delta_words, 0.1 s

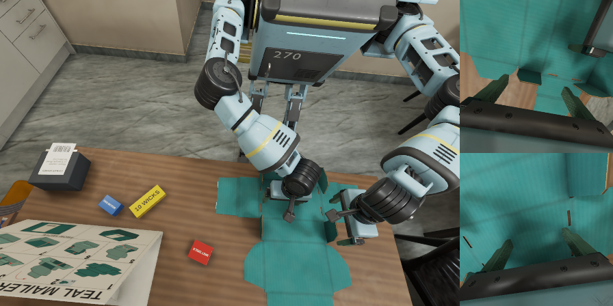R 202 682 198, 0 100 0, -100 0 6, 100. L 339 609 119, 0 100 0, 5 0 100, 107. Base. Camera 1497, 4 87 48, 100 -4 0

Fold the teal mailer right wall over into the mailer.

R down 13 tipaway 0 open 1 L down 30 near 4 tipaway 0 B500500500
